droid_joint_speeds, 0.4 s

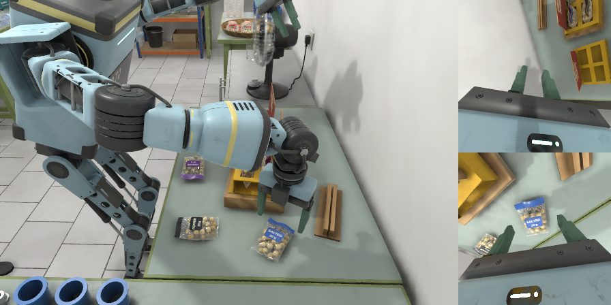R joints 115 49 -109 62 97 -79 -47, 582 -466 76, -3 -6 -100, 86 -51 0, 88. L joints 125 5 -74 63 85 -76 -69, 626 -66 383, 43 -42 -80, -64 49 -60, 30. Torso joints 451. Base. Camera 474 -924 605, -2 80 -60, 100 2 -1

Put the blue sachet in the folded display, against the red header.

[-0.14, -0.03, 0.02, -0.03, -0.03, 0.12, 0.01, 0.20, 0.00, 0.00, 0.00, 0.00, 0.00, 0.00, 0.00, 0.72, 0.000, 0.000, 0.000, 0.000]
